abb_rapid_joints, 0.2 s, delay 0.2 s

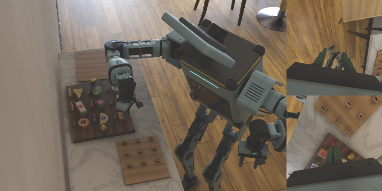R joints 111 45 -82 110 -90 96 -44, 470 -205 124, 0 0 -100, 95 32 0, 3. L joints -27 92 67 132 102 -101 -98, 328 392 182, 0 0 -100, 59 -80 0, 48. Torso joints 427. Base. Camera 1306 750 1441, -52 -52 -68, -72 70 1
T_ROB_R: MoveAbsJ [111.3,45.4,-82.1,110.4,-90.5,96.2,-44.0], vmax, fine, tool0;
T_ROB_R: g_MoveTo 3.0;
T_ROB_L: MoveAbsJ [-26.5,92.0,67.1,132.3,101.8,-101.0,-98.5], vmax, fine, tool0;
T_ROB_L: g_MoveTo 47.9;
Set_torso [426.7];
Set_base [0.0,0.0,0.0];

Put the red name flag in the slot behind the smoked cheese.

T_ROB_R: MoveAbsJ [110.1,56.4,-81.5,111.9,-90.7,95.7,-17.7], vmax, fine, tool0;
T_ROB_R: g_MoveTo 0.0;
T_ROB_L: MoveAbsJ [-26.8,92.0,66.9,132.3,101.6,-100.8,-98.5], vmax, fine, tool0;
Set_torso [427.7];
Set_base [0.0,-0.1,0.0];
